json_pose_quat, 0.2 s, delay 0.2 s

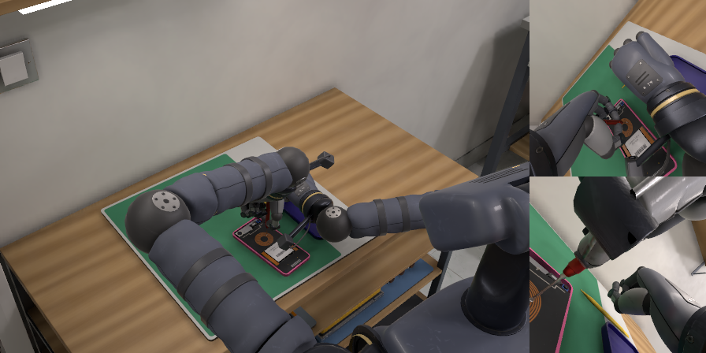R 688 13 835, 77 -5 -64, 62 31 73, 0, tips 35 65 102, 21 42 64, 5 40 64, -10 38 59, -22 38 55. L 558 89 846, -20 4 -98, -96 -20 18, 0, tips 18 -36 107, 19 -57 108, 6 -45 63, -11 -43 56, -22 -42 51. Base. Camera -283 470 1796, 69 -31 -66, -39 -92 2
{"right": {"position": [0.688, 0.013, 0.835], "rotation": [0.357, 0.541, 0.725, 0.234], "gripper": 0.000, "thumb": [0.035, 0.065, 0.102], "index": [0.021, 0.042, 0.064], "middle": [0.005, 0.040, 0.064], "ring": [-0.010, 0.038, 0.059], "little": [-0.022, 0.038, 0.055]}, "left": {"position": [0.558, 0.089, 0.846], "rotation": [0.048, 0.768, -0.632, -0.088], "gripper": 0.000, "thumb": [0.018, -0.036, 0.107], "index": [0.019, -0.057, 0.108], "middle": [0.006, -0.045, 0.063], "ring": [-0.011, -0.043, 0.056], "little": [-0.022, -0.042, 0.051]}, "base": [0.000, 0.000, 0.000]}

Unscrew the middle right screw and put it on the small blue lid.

{"right": {"thumb": [0.034, 0.065, 0.102], "index": [0.021, 0.042, 0.065], "little": [-0.022, 0.037, 0.055]}, "left": {"position": [0.557, 0.089, 0.843], "rotation": [0.058, 0.843, -0.528, -0.083], "thumb": [0.018, -0.044, 0.103], "index": [0.019, -0.052, 0.106], "ring": [-0.011, -0.043, 0.055], "little": [-0.021, -0.042, 0.051]}}
